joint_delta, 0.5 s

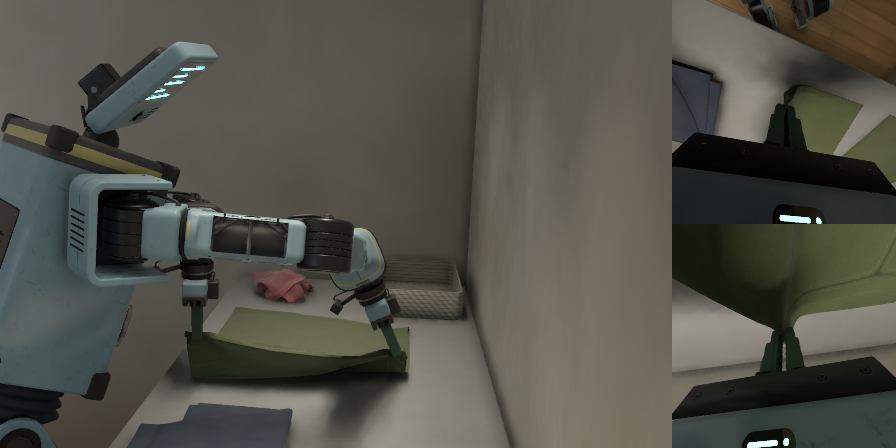R joints 107 35 -106 82 63 -70 91, 626 -283 73, 34 -25 -91, 58 82 -1, 6. L joints 97 -4 -92 114 -103 94 -95, 249 -86 118, 0 -1 -100, 54 84 -1, 3. Torso joints 453. Base. Camera -471 -1564 682, 58 79 -20, 81 -58 3

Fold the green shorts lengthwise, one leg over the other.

R512461510462520475464500 L531578561538557512465503 B500500500
